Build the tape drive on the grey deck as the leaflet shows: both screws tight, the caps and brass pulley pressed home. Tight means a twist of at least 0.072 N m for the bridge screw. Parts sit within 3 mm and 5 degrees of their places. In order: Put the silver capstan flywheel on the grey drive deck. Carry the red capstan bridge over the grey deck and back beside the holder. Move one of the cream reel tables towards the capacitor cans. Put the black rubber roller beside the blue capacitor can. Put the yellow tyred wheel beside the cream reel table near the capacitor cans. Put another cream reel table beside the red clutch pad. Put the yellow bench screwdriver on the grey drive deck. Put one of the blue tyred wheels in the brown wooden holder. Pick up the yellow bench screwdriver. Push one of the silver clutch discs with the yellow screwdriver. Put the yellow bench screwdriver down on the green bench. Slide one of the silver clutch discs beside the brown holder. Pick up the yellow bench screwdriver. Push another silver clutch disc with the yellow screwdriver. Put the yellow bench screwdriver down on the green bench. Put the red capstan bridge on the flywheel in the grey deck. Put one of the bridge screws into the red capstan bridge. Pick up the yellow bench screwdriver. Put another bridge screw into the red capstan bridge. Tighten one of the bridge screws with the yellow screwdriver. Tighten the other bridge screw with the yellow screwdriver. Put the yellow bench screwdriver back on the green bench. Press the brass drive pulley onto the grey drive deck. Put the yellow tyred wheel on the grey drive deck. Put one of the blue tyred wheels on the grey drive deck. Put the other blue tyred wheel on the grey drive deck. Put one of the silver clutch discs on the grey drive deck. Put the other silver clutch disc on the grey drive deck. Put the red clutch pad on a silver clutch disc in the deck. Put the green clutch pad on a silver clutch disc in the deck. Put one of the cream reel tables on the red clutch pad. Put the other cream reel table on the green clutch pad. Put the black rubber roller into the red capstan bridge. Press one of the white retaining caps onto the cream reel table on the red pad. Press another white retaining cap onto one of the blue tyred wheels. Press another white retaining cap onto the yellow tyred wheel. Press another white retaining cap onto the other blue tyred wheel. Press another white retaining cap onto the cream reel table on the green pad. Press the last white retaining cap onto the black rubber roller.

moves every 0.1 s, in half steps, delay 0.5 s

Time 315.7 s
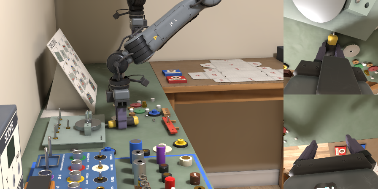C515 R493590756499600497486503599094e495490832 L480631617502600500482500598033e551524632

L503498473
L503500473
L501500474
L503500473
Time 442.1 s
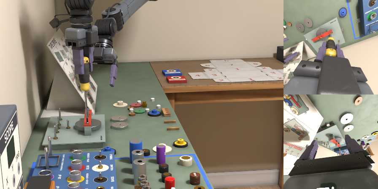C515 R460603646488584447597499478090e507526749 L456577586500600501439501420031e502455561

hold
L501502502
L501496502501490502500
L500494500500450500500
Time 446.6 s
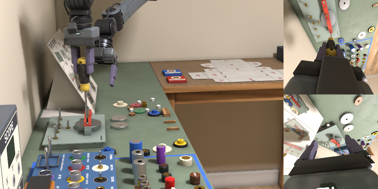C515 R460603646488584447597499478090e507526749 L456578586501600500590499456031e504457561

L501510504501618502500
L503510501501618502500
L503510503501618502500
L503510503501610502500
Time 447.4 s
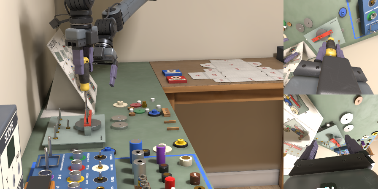C515 R459603645488584447597499478090e507526749 L456578586500600501439501421031e502455561

L503502501
L503496501499490503500
L500494500500450500500
L497498499500408500500
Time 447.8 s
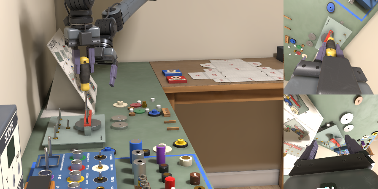C515 R460603645488584447597499478090e507526749 L456578586500600501408501462031e501454561

L497500499500388500500
L497500499500386500500
L499500496500386500500
L499500496500384500500
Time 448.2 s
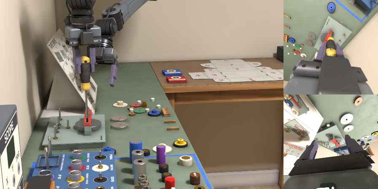C515 R460603646488584447597499478090e507526749 L456577587499600501411500454031e502454561

L499500498500384500500e500502500
L499500498500386500500
L499500498500386500500
L501500497500384500500
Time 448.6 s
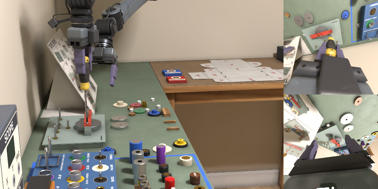C515 R460603646488584447597499478090e507526749 L456577586499600500486500401031e504456560

L504500499500384500500
L502500499500384500500e500500500
L502500499499386498500
L500500500500386500500
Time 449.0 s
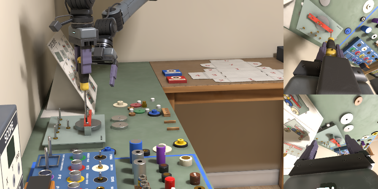C515 R460603646488584447597499478090e507526749 L456577586499600499559500420031e504457560

L503500501500384500500
L504500499500384500500
L500500500500386500500
L503500501500386500500e502500499
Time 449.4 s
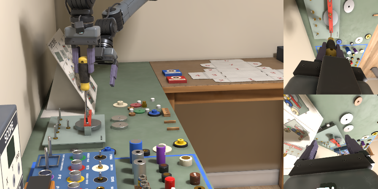C515 R460603646488584447597499478090e507526749 L456577585500600499600500506031e505458561

L501500504500384500500
L501498502500384500500
L501500502500386500500
L501500502501394502500
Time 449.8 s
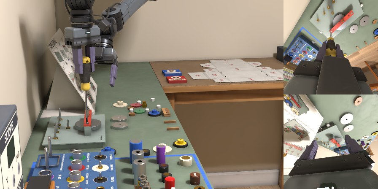C515 R460603646488584447597499478090e507526749 L457577585501600499567500575031e506459561

L499500503501434502500
L500500500500478500500
L498500501500496500500
L500500500
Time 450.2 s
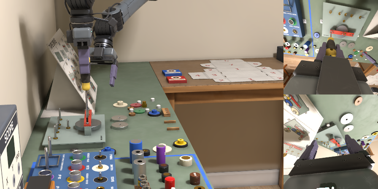C515 R460603646488584447597499478090e507526749 L457577586501600500474500596031e507460560

hold
L500502500500504500500
L500506500500512500500
L500508500500550500500e490498502
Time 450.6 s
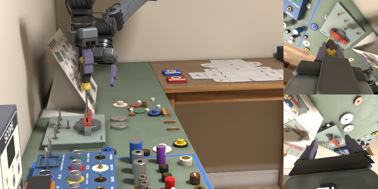C515 R460603646488584447597499478090e507526749 L457577586501600501446500584031e508461560

L501510497500590500500e488496502
L501510497500608500500
L501510497498614501500
L501510497499616503500
L499510498499616503500
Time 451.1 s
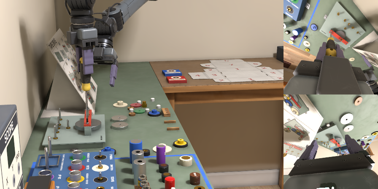C515 R460603646488584447597499478090e507526749 L457578586501600501450500587031e508461561

L499510498499616503500
L498510501499618503500e490496502
L500510500499618503500e490496502
L498512501499616503500e492496501
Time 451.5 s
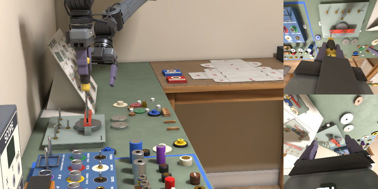C515 R460603646488584447597499478090e507526749 L457578586502600501524499597031e506460561

L498512501499616503500
L499512503499618503500
L501512502500616504500
L501512502500616504500
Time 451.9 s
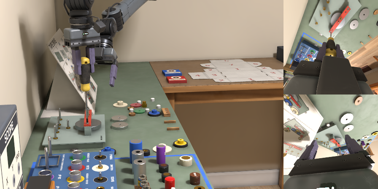C515 R460603645488584446597499478090e507526749 L456578585501600500595499532031e505459561

L501512502499616503500
L500512504499618503500e490494502
L501512504499616503500e490492502
L503512503501616502500e494494500
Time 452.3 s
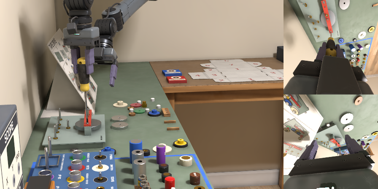C515 R459603646488584447597499478090e507526749 L456578586501600499584499447031e504457561

L503512503501616502500
L503512503501618502500
L503510503501618502500
L504510500501608502500
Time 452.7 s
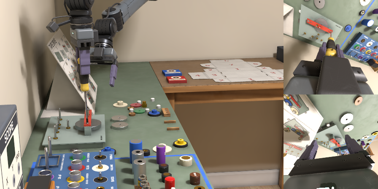C515 R459603645488584447597499478090e507526749 L456578586500600500512500401031e502456561

L503510501499568503500
L503510501
hold
hold
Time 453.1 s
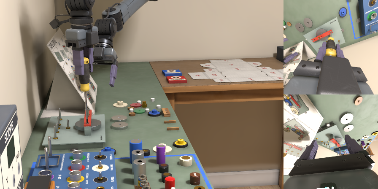C515 R460603646488584447597499478090e507526749 L456578586500600501431501428031e502455561

L503510501498516501500
L503508501498530501500e493498503
L503508501501536502500e493498503
L502508499501534502500e494500502
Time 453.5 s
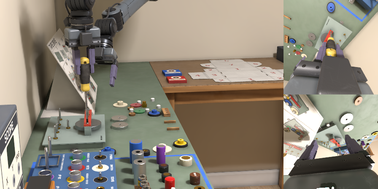C515 R460603646488584447597499478090e507526749 L456578587500600501408501460031e501455561

L503508501498522501500e496502501
L503508501498510501500e496502501
hold
hold
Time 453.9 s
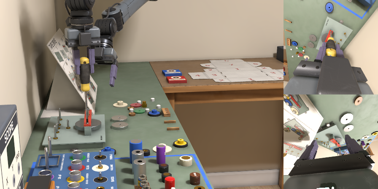C515 R460603646488584447597499478090e507526749 L456578587500600501405500470031e501454561

R503488503486498503462 L500502500500500500500
R509474507469496508500 L500490500500498500500
R516462513456494508500 L501466502500494500500
R517452511446492510500 L501448508500484500500
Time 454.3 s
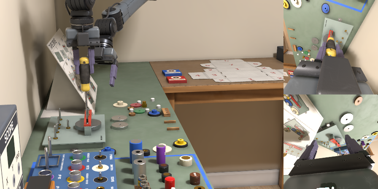C515 R460603646488584447597499478090e507526749 L456578587500600501401500485031e500453561

R515448511441490509500 L504462526500454500500
R516448515441490509500 L507488547500424500500
R515450516443492509500 L510502556499408498500
R516454515449492506500 L511502558500402500500e481506505
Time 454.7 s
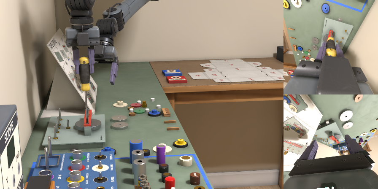C515 R460600646487577437598500479090e509527754 L456577587500600502401500485031e501453561

R514460514457494505500 L509500559500402500500
R511470511467496502500 L509500559502400499500
R507480506477496502500 L512502560502400499500
R504488505487498500500 L511502558500400500500
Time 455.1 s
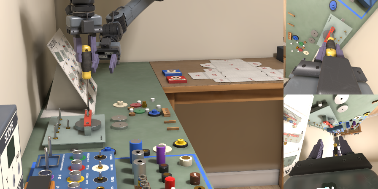C515 R464587650488539409599500487052e514527768 L458570594499600501417500444031e503452560

R501494502494498500500 L511502558500400500500
L511502558500400500500e464518518
R500500500500500500500 L511502558500400500500
L511500558499400498500
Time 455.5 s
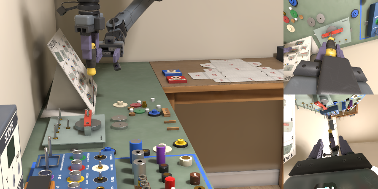C515 R467580652491510401600500491052e512528769 L460570607499600501478501402031e499455562

L512502555501404497500
L510502554500410500500
L510502554500424500500e462524529
L507502557500442500500
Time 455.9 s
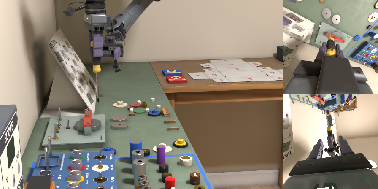C515 R467578653492506400600500492052e511528769 L462571618498600500543501410031e493459565

L505504558500462500500
L507504564500482500500
L507504564500494500500
L503504559
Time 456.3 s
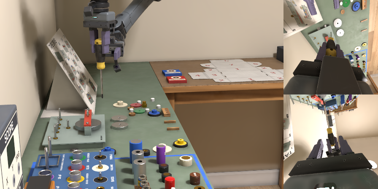C515 R468578653492506401600500492052e512528770 L465571632499600499595500468031e484466572

L504504544
R499500498500500500460 L502502527
R499500498500500500460 L500500513
R500500500500500500460
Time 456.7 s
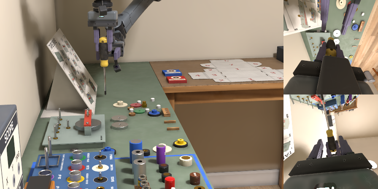C515 R468578653492506401600500492052e512528770 L467572644499600499600501491031e476471579

hold
R500500500500500500460
R502500499500500500469
hold
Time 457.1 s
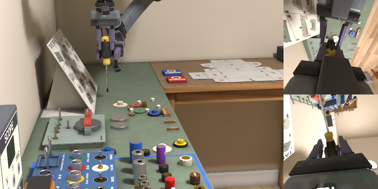C515 R468578653492506401600500492052e512528770 L467573654499600499600501492031e470475587

hold
hold
hold
hold
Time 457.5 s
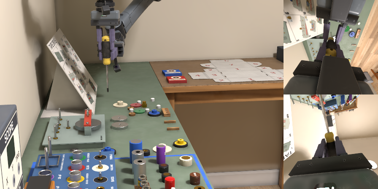C515 R467578653492506401600500492030e512528770 L468573655500600499600500492031e470475587

L498500501500498500521
hold
hold
hold
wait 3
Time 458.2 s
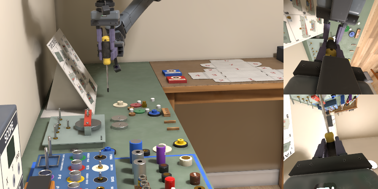C515 R467579653492506401600499492030e512528770 L468573655500600499600500492031e470475587

hold
hold
hold
L500500487
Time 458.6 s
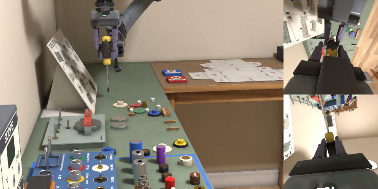C515 R468579653492506401600500492030e512528770 L467573655500600499600500492052e470475587

L499500462e521482471
R501500515500498500500 L496500450
R505502541502496499500 L496500450
R516512560513486500500 L498500467
R529524560526472501500
R534532551535460502500
R537536546538456505500
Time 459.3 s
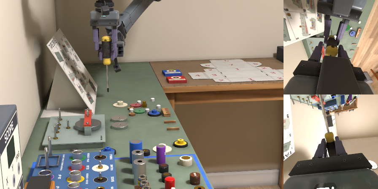C515 R468579653492507401600500492030e512528770 L467573651500600499600500492052e472474584

R537536542540454509500 L499500498
R538536543539454513500
R534534545538454516500
R535536547536456516500
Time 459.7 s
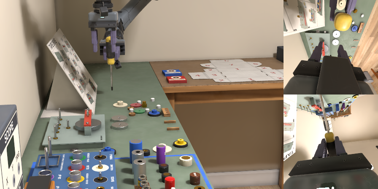C515 R471581664503517401600500503030e510526780 L467573643500600499600500492052e477471578

R532536546534456521500
R530534546533454524500
R528532547531456527500
R527532548528456528500
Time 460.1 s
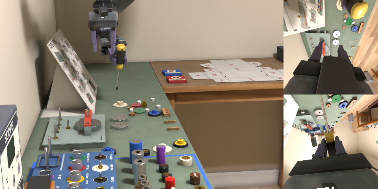C515 R481590675535549420592500540030e493522784 L466573643500600499600500492052e477471578

R526530546524456529500
R523530545521456533500
R521530545520456535500
R521530544518456536500
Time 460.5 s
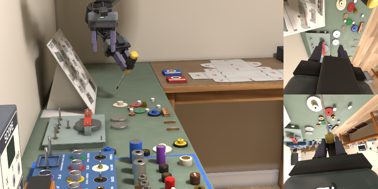C515 R488598685547573451573500569029e484519781 L466573643500600499600500492052e477471578

R520530542512456538500
R518530542508456540500
R519536538506460534500
R514548527504468528500
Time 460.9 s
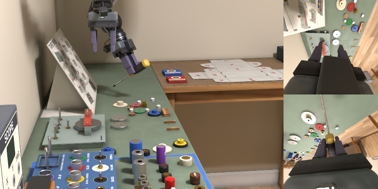C515 R493604694541588477549500587029e480518778 L466573643500600499600500492052e477471578

R507558519501478521500
R504560511498488511500
R500554506498496505500
R501544502
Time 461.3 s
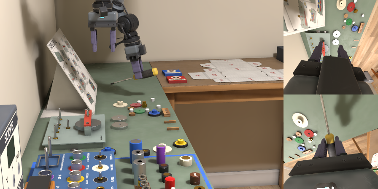C515 R497611704517599497517500599029e480518778 L467573643500600499600500492052e477471578

R502530499500500500500
R501516497
R500508500
R500508500
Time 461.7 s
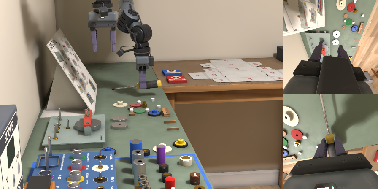C515 R499625709501600501498499600029e480518776 L466573644500600499600500492052e477471578

hold
hold
hold
R500500500500500500500
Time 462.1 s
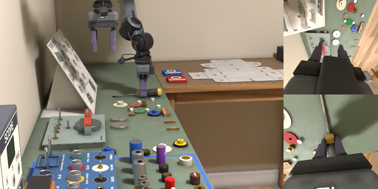C515 R499630709500600501498499600029e480519773 L467572644500600499600500492052e477471578

hold
hold
hold
R500500500500500500517
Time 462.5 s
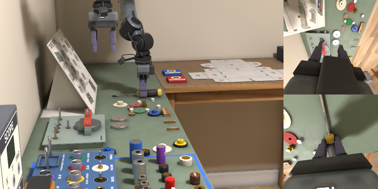C515 R499631709500600501498499600029e480519773 L466573644500600499600500492052e477471578

hold
hold
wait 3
R499490498
R500468500
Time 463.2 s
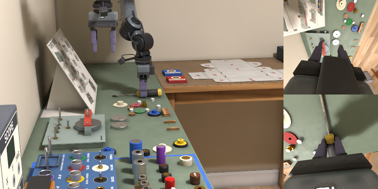C515 R499631709500600501498499600029e480519773 L466573643500600499600500492052e477471578

R497444508
R495424521
R493418537
R490430559500498500500
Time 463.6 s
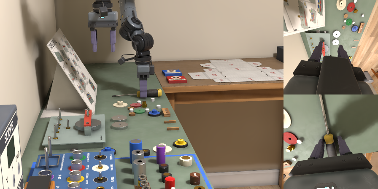C515 R499630709500600501498499600046e480519774 L466573643500600499600500492052e477471578

R487444578500496500500
R484452589502496499500
R485456591502496499500
R484456589
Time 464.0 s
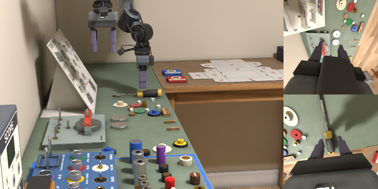C515 R499619711500600500498500600046e479517781 L466573643500600499600500492052e477471578

R486458589499496498500
R487460586
R487462578500498500500
R491468561500498500500
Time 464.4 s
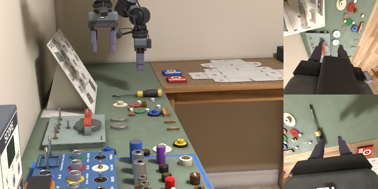C515 R496604729500600501495499600046e477507803 L466573643500600499600500492052e477471578

R492478546500498500500
R494486530
R496492518
hold
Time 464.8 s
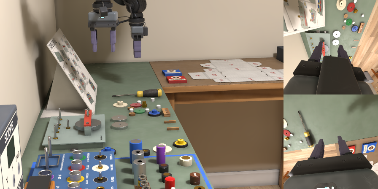C515 R493595746500600500493500600046e477496818 L466573644500600499600500492052e477471578

hold
hold
hold
L512516510500486500500
